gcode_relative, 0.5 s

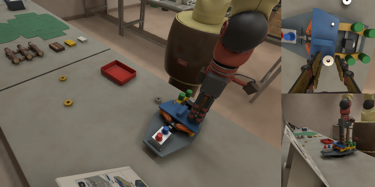R 539 211 117, 0 0 -100, -100 -7 0, 36. Base. Camera 927 226 504, -60 -39 -70, -61 79 8

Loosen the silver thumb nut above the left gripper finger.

G91 G1 X0.3 Y0.0 Z-0.7 A0.0 B0.0 C-0.2 S17.5
